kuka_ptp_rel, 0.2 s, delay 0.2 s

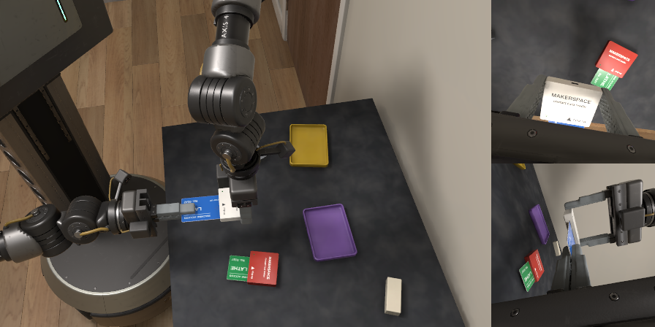R joints 14 28 -59 114 17 -14 113, 495 -23 130, 75 66 0, 0 0 100, 0. L joints 100 1 -116 76 -67 15 27, 575 54 137, 1 0 -100, 66 -75 1, 69. Torso joints 763. Camera 894 -314 955, -37 44 -82, 80 60 -4

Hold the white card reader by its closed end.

R: PTP_REL {A1 0.47, A2 -0.59, A3 0.03, A4 -0.67, A5 -0.24, A6 -0.08, A7 0.13}
L: GRIP(59.5)
